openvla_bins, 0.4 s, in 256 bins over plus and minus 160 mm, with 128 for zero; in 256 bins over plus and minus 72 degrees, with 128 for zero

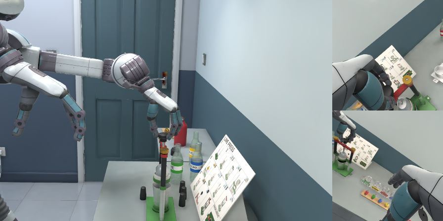R -281 49 798, -4 97 25, 100 3 7, 119, tips 21 -14 152, 30 130 154, 6 130 155. L -10 84 1206, -3 97 24, -98 -7 18, 29, tips 21 -32 153, 30 -80 155, 5 -83 155. Base. Camera 702, 4 -97 -25

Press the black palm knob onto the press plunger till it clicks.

128 128 128 128 128 128 255 128 128 128 128 128 128 128 128 128 128 128 128 128 128 128 83 127 148 131 128 113 131 127 118 130 128 128 128
